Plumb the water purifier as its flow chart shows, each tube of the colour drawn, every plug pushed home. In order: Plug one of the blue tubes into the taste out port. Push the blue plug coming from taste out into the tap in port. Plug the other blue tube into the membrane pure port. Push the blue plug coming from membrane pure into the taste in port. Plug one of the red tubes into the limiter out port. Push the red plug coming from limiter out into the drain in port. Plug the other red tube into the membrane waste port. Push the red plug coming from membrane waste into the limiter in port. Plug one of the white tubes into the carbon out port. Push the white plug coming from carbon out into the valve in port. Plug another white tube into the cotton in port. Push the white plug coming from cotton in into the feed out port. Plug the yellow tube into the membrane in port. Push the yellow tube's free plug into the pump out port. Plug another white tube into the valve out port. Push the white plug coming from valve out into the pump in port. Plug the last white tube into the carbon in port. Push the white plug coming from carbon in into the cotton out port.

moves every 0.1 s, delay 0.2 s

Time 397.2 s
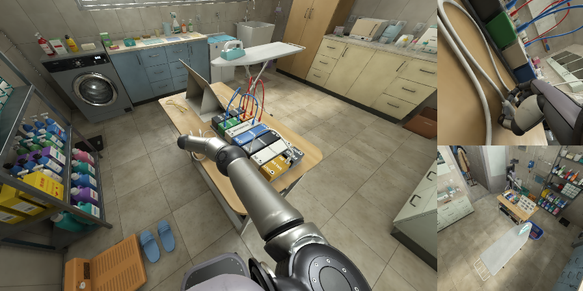C548 R497651369528596492589477540003t515526590i517547592m506536557r492534551e510583311 E482548

hold
Rm500501499r500501498
R500500499
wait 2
R501498499t501508496i501491495r500501500
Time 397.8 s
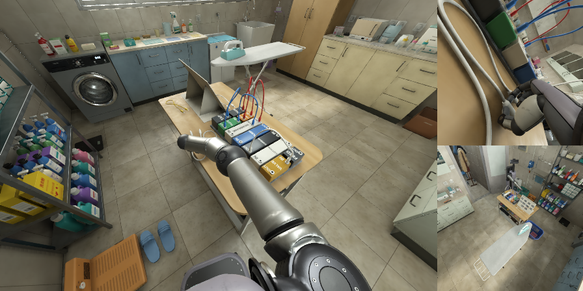C548 R497651369528596492589477540004t515526591i516547592m506537553r492535548e510583311 E482548

R501495499t501513493i502487491
R501488499500500501500t502517491i503484488
R500482498501500502500
R501478497504500505500t503518490i504482488
R503476496507500508500t502518490r500501499
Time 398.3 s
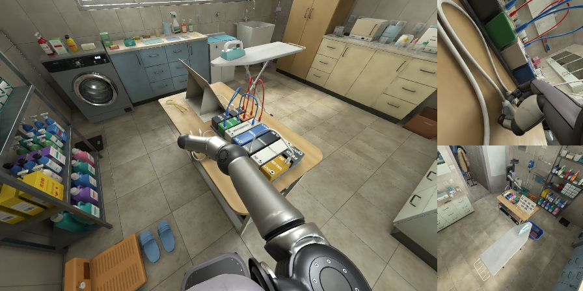C548 R497650369528596492589477541004t515526591i516547592m506537553r492535547e511581312 E482548

R504476495509499511500
R505476494511499513500
R504478493512499515500
R504479493512499514500
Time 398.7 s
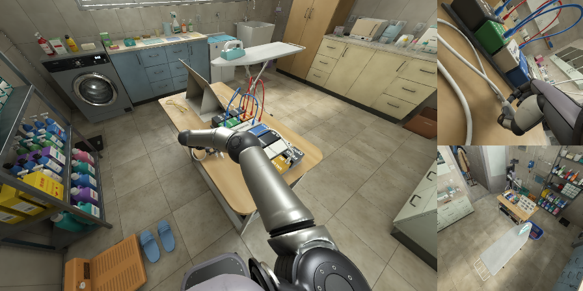C548 R497643368520598499590482540004t515525591i515546593m506537553r492536547e519571315 E482548

R503483494509499512500
R502487496507499508500
hold
R500497498502500502500
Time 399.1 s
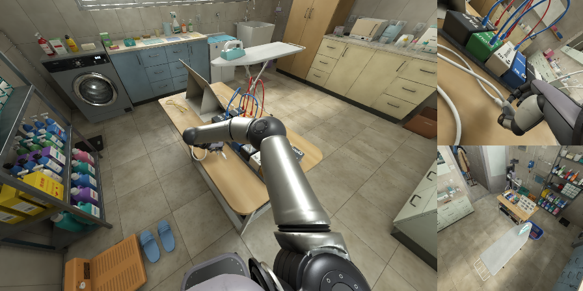C548 R498636367504599512592491539004t515526591i515546593m506537553r492536547e531560316 E482548

hold
R499499499
hold
R499498499
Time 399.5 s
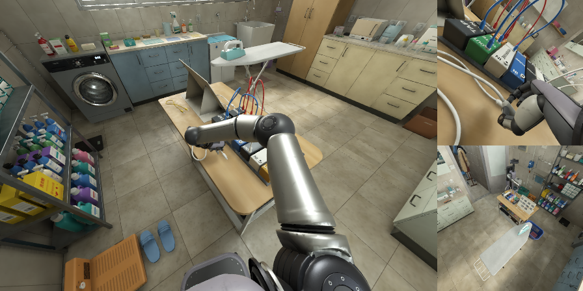C548 R498635366500599516592494539004t515526591i515546593m506537553r492536547e534559316 E482548

R500495499
R500490499
R500481499501500502500
R500472499502499505500
R501463498503499509500
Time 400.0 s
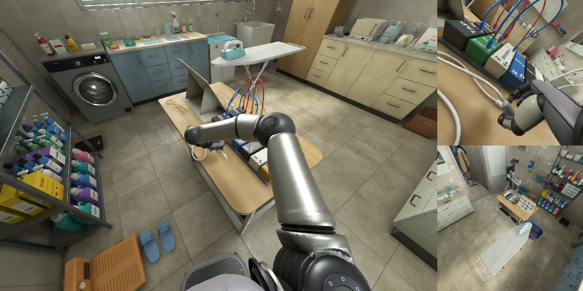C548 R498633366500599516592494539004t515526591i515546593m506537553r492536547e535558316 E482548

R502457497505498514500
R503453496506498517500
R503451496508498520500
R503450496508498520500
